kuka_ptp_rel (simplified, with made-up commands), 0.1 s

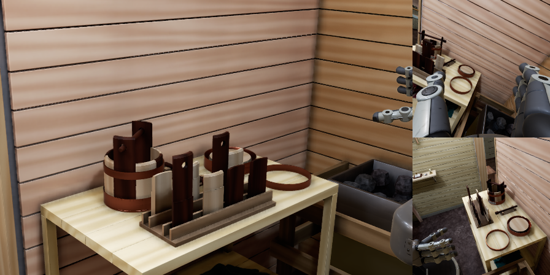R joints 85 26 6 132 60 99 -120, 406 -347 293, 99 12 -7, 14 -92 36, 152, tips 0 -92 176, 30 90 178, 0 90 178, -30 90 178. Torso joints 804. Base. Camera -194 1008 630, 65 -69 -31, -73 -69 2

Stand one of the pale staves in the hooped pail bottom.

; hold
